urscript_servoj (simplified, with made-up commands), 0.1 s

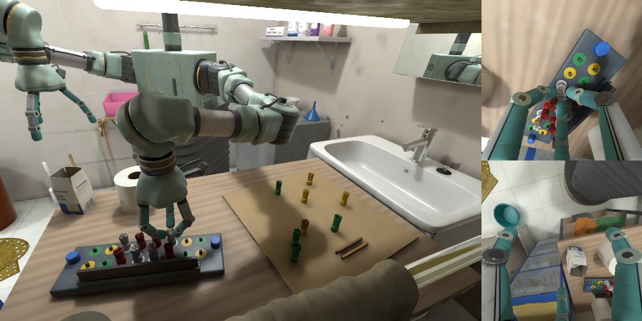R joints 105 25 -83 103 -117 124 127, 449 -81 202, 0 0 -100, 0 100 0, 142, tips 0 -82 147, 71 41 147, -71 41 147. L joints 79 50 -70 91 -142 126 87, 530 334 64, 0 0 -100, -6 100 0, 17, tips 0 17 146, 15 -9 146, -13 -8 146. Torso joints 260. Base. Camera 784 590 413, -81 -32 -48, -38 92 3
right: servoj([1.8370, 0.4419, -1.4483, 1.8059, -2.0350, 2.1627, 2.2207])
right: rq_move(0)
right: set_thumb([0.000, -0.082, 0.147])
right: set_index([0.071, 0.041, 0.147])
right: set_middle([-0.071, 0.041, 0.147])
left: servoj([1.3764, 0.8778, -1.2225, 1.5819, -2.4743, 2.2005, 1.5242])
left: rq_move(225)
left: set_thumb([0.000, 0.017, 0.146])
left: set_index([0.015, -0.009, 0.146])
left: set_middle([-0.013, -0.008, 0.146])
set_torso([0.260])
set_base([0.000, 0.000, 0.0000])

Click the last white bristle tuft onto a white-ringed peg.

right: servoj([1.8372, 0.4414, -1.4478, 1.8072, -2.0350, 2.1631, 2.2221])
left: servoj([1.4083, 0.9508, -1.2315, 1.6201, -2.4470, 2.2207, 1.4547])
left: rq_move(222)
left: set_thumb([0.000, 0.016, 0.146])
left: set_index([0.014, -0.008, 0.146])
left: set_middle([-0.015, -0.009, 0.146])
